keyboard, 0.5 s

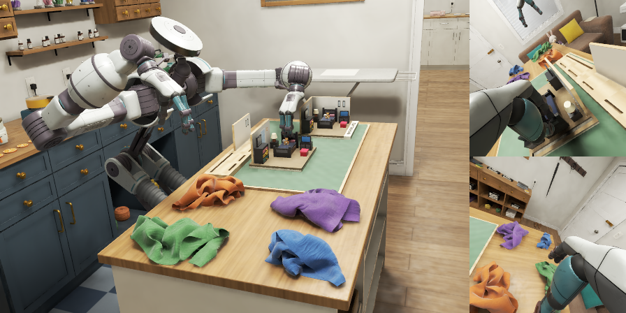R -212 370 1358, 1 100 0, 68 -1 -73, 119, tips 21 -14 152, 30 130 154, 6 130 155. L 187 576 1840, 3 100 -3, 38 2 92, 2, tips 21 -46 152, 33 -68 154, 9 -68 154. Base. Camera 670, -2 34 94, 100 7 0

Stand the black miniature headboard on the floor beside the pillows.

L> d2 f2 s1 j1 x2 thumb -2 16 7 index 1 -8 3 middle 1 -6 3
